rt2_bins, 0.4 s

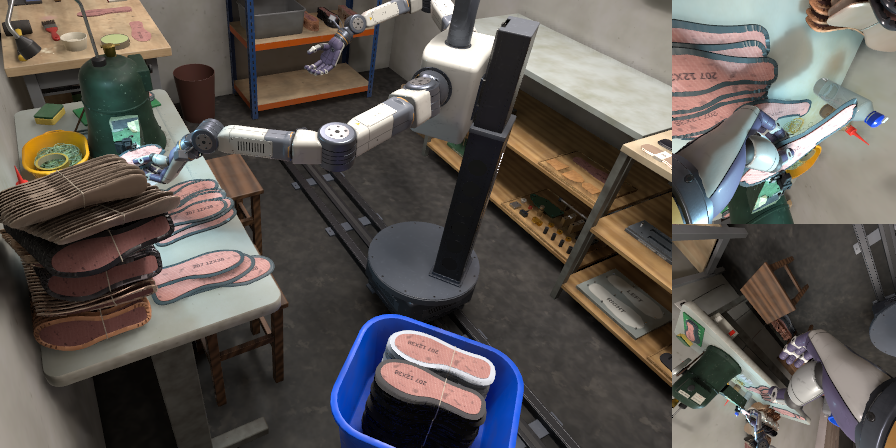R 597 -80 919, 37 93 0, 12 -5 -99, 47, tips 15 16 124, 20 78 125, 4 77 126, -12 78 122, -27 80 109. L 652 748 912, 97 24 -2, 7 -19 98, 0, tips 16 -39 124, 21 -54 125, 5 -51 125, -13 -49 122, -28 -49 109. Base. Camera -275 1541 1706, 31 -69 -65, -89 -45 6

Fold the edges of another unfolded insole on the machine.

0 128 128 128 128 128 128 131 128 128 128 128 128 128 128 128 128 128 128 128 128 128 128 128 128 128 128 128 128 255 128 128 128 128 128 128 128 128 128 128 128 128 128 128 128 128 128 128
